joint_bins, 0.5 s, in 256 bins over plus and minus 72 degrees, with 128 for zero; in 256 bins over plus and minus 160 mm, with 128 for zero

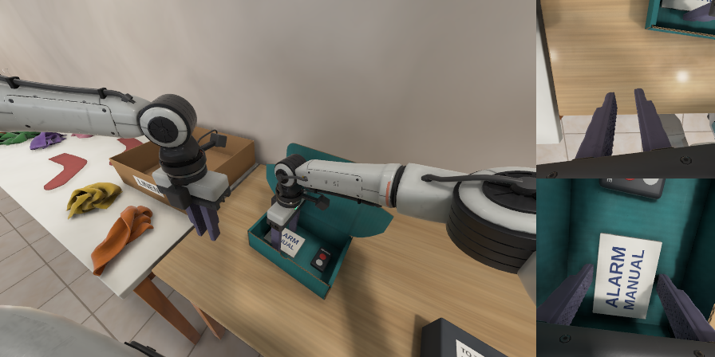R joints 94 -13 -114 58 -72 72 -8, 478 98 20, -1 0 -100, -96 27 0, 85. L joints 134 60 -125 130 108 -81 62, 337 249 162, 0 0 -100, 0 -100 0, 25. Torso joints 309. Base. Camera 151 31 511, 74 28 -61, 36 -93 0

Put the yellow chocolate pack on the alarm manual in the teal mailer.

146 144 139 150 133 139 125 147 128 128 128 128 128 128 128 49 128 128 128 128
